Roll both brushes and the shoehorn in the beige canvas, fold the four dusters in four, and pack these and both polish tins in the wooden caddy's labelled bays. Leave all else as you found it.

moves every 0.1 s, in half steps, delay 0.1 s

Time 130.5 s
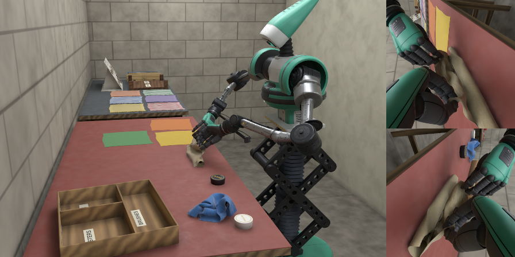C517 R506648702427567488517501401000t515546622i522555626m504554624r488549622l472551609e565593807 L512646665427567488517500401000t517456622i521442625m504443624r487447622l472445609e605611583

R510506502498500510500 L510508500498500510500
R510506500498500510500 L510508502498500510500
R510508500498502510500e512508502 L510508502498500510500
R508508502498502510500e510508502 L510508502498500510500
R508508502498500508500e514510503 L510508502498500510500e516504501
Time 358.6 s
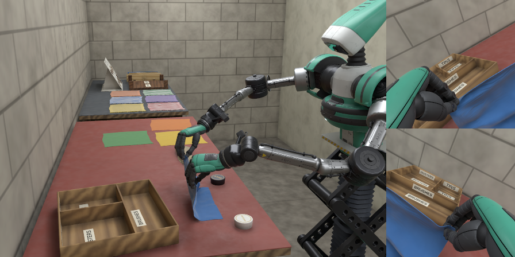C517 R490630585480590462412466466000t516545623i521557626m504553625r488549621l472551609e571579678 L499630532469589532594534496000t512456624i521452625m503450626r487453622l473451609e619606508

R464520495e493498464 L467522491
R470518498e495500466 L471518494
R478516500i499484494 L478514496
R486512499 L489514496
R496510501502502498500 L498512498496500497500
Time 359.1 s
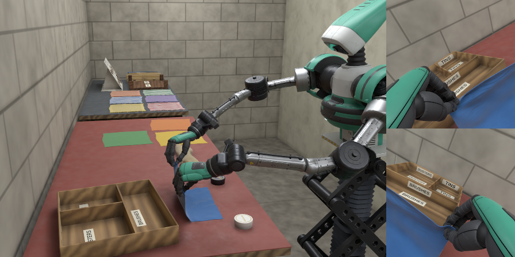C517 R482636584480590462412466466000t516545623i522557626m504553625r488549621l472551609e570579669 L491635530469589532594534496000t512456624i521452625m503450626r487453622l473451609e612604514

R504510501505502497500 L504508499497500495500
R512508502505500497500t502520490 L512506500497498495500
R518506504505500497500 L518506504495498495500
R521504506505500497500 L524506505495500495500
R525504505505500497500 L525504505497500495500
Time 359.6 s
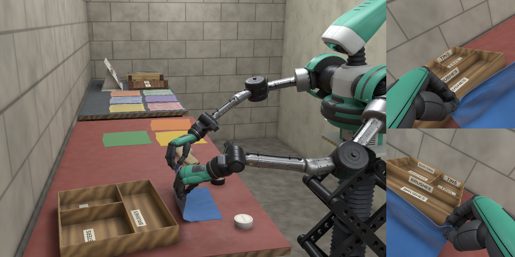C517 R485638584482592466411470465000t516545623i522557626m504553625r488549621l472551609e570579671 L493638531472592529595530495000t512456624i521452625m503450626r487453622l473451609e614605512

R527504506505500495500 L528504504497500495500
R529504506505500495500 L530504504497500495500
R529504506505500497500 L529504506497500493500
R527504506505500497500 L527504506497500493500
R525506505505500495500 L525506505497500495500
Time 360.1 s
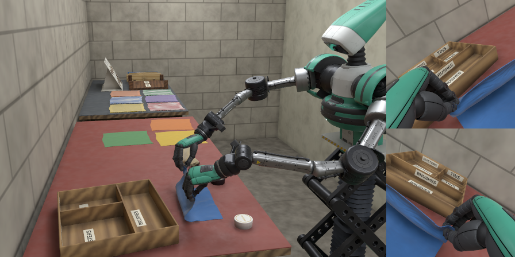C517 R493640586485594470410475464000t517545623i522557626m504553625r488549621l472551609e571579675 L501639532477594527597526495000t512456624i521452625m503450626r487453622l473451609e620606508

R524506505505500495500e500490510 L524508503497500495500
R522508504507500495500 L524508503495502493500
R522510504507500495500 L522510502495502493500e511496488
R522514504507498495500 L520514502495500493500e508496489
R520516504507498495500 L522516504495500493500
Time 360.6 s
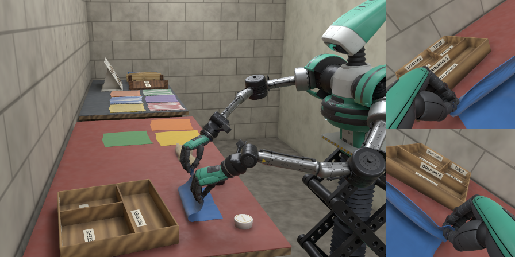C517 R499643587490596475409480463000t517545623i523557626m504553625r488549621l472551609e571578677 L507642533482596523598520493000t512456624i521452625m503450626r487453622l473451609e624607506

R520516504507498493500 L522518504493502493500
R520518502507498493500 L520518504494502491500
R520518502507498495500 L520518502494502491500
R518516502505498495500 L518518502495502493500
R514514503505500495500 L516514503495500495500
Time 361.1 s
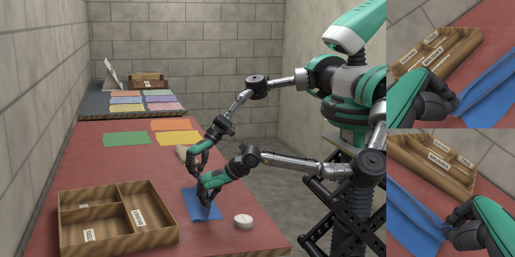C517 R505648587495598481409487460000t517545623i523557626m504553625r488549621l472551609e571579677 L513647534489598519599513491000t512456624i521452625m503450626r487453622l473451609e625607505

R512512502505500497500 L512512502495500495500
R510510502505498497500 L508508500497500495500
R505506503 L506506499
hold
hold
